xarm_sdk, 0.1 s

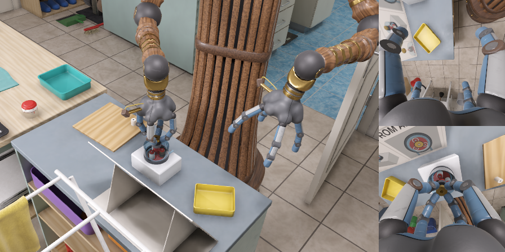R 642 -119 164, 0 0 -100, -100 -5 0, 25, tips 0 -22 178, 21 1 179, -1 22 179, -23 0 179. L 633 247 264, 9 -25 -96, -97 -23 -3, 195, tips 0 110 179, 110 0 179, 0 -110 179, -110 0 179. Camera 1584 241 1069, -74 -19 -64, -29 95 5
right.set_servo_cartesian([641.8, -118.8, 164.0, -180.0, -0.1, -86.9])
right.set_gripper_position(108)
right.move_thumb(0.0, -22.4, 178.4)
right.move_index(21.5, 1.1, 178.9)
right.move_middle(-0.6, 22.0, 178.6)
right.move_ring(-22.6, 0.2, 178.6)
left.set_servo_cartesian([632.8, 246.6, 264.1, -178.3, -15.3, -77.0])
left.set_gripper_position(850)
left.move_thumb(0.0, 109.8, 178.8)
left.move_index(109.9, 0.0, 178.8)
left.move_middle(0.0, -109.9, 178.8)
left.move_ring(-109.9, 0.0, 178.8)

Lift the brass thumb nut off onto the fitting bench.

right.set_servo_cartesian([642.2, -118.6, 168.5, -179.9, 0.0, -87.4])
right.set_gripper_position(43)
right.move_thumb(0.0, -14.0, 174.2)
right.move_index(7.4, -0.1, 171.7)
right.move_middle(-1.3, 8.9, 171.7)
right.move_ring(-9.1, -1.4, 172.4)
left.set_servo_cartesian([632.8, 246.5, 264.2, -178.2, -15.2, -77.0])
